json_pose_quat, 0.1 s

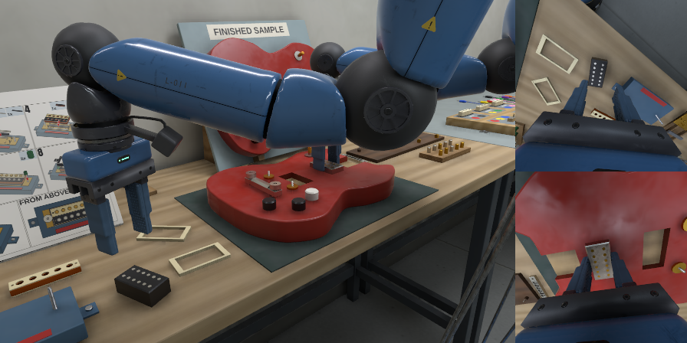R 463 -42 62, 0 0 -100, 17 99 0, 38. L 446 450 103, 0 0 -100, -24 97 0, 48. Base. Camera 13 624 340, 67 -66 -35, -71 -70 -5
{"right": {"position": [0.463, -0.042, 0.062], "rotation": [0.001, -0.086, -0.996, -0.001], "gripper": 0.038}, "left": {"position": [0.446, 0.450, 0.103], "rotation": [0.001, 0.123, -0.992, 0.000], "gripper": 0.048}, "base": [0.000, 0.000, 0.000]}

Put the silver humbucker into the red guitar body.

{"right": {"position": [0.463, -0.042, 0.060], "gripper": 0.047}}
